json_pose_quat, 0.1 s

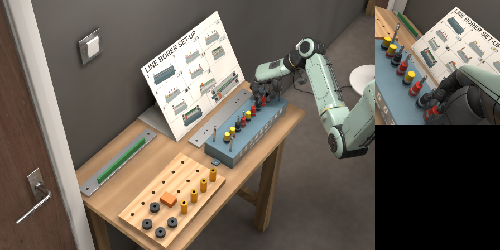R 499 -289 100, 3 2 -100, 96 27 4, 10, tips 20 40 148, 32 70 150, 8 68 149, -14 52 68. Base. Camera 71 1035 1426, 33 -59 -73, -87 -49 0
{"arm": {"position": [0.499, -0.289, 0.100], "rotation": [0.005, 0.606, 0.795, 0.019], "gripper": 0.010, "thumb": [0.020, 0.040, 0.148], "index": [0.032, 0.070, 0.150], "middle": [0.008, 0.068, 0.149], "ring": [-0.014, 0.052, 0.068]}, "base": [0.000, 0.000, 0.000]}

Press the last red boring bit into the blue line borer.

{"arm": {"gripper": 0.012, "thumb": [0.020, 0.038, 0.148], "index": [0.032, 0.073, 0.149], "middle": [0.008, 0.071, 0.149]}}
